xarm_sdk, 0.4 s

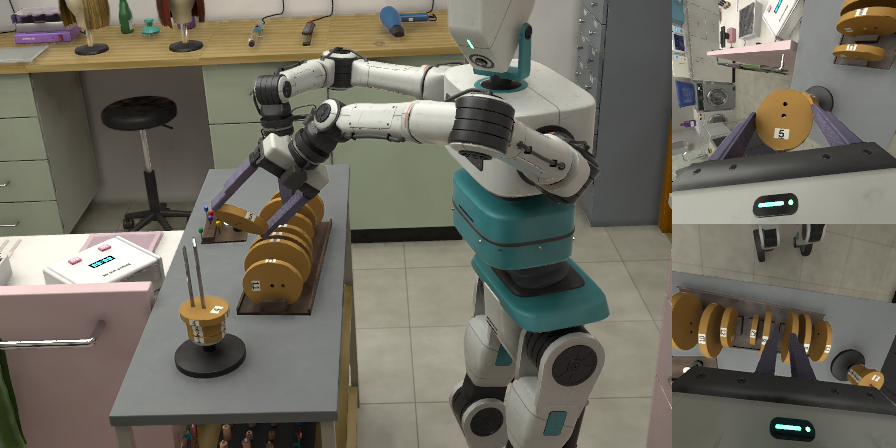R 471 -177 177, -3 12 -99, 29 95 11, 19. L 597 78 296, 66 -25 -71, -74 -10 -66, 101. Base. Camera 725 1531 994, -18 -88 -45, -97 23 -6
right.set_servo_cartesian([470.9, -177.2, 177.1, 173.7, -4.0, 163.7])
right.set_gripper_position(129)
left.set_servo_cartesian([596.6, 78.0, 296.3, -136.9, -14.4, -95.5])
left.set_gripper_position(671)
base.move(0.0, 0.0, 0.0)

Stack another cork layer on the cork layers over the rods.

right.set_servo_cartesian([458.7, -207.0, 154.6, 180.2, -0.1, 160.8])
left.set_servo_cartesian([596.5, 78.1, 295.7, -156.8, -39.7, -54.6])
left.set_gripper_position(587)
